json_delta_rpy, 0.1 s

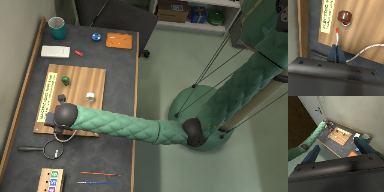R 574 36 572, 46 72 -51, 84 -54 0, 110. L 856 618 69, 37 -8 -92, -92 -16 -35, 5. Camera 556 960 1108, -3 -49 -87, -97 -19 14

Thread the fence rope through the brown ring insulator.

{"left": {"grip": 0.00}}
